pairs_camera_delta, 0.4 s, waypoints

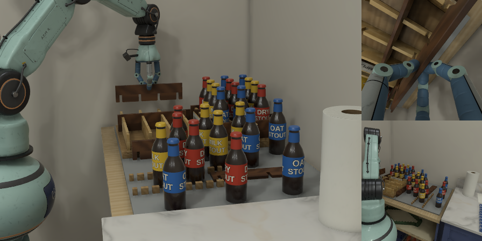R -114 -123 1830, 2 97 25, -18 -24 96, 3, tips 0 -12 145, 5 6 143, -5 6 143. Base. Camera 511, -3 -97 -25

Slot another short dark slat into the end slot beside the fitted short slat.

position x=+0 y=+35 z=+6 rotation rx=-0.5 ry=-0.9 rz=-0.5 grip=+19 thumb thumb_x=+0 thumb_y=+24 thumb_z=-16 index index_x=-24 index_y=-17 index_z=-22 middle middle_x=+24 middle_y=-17 middle_z=-22
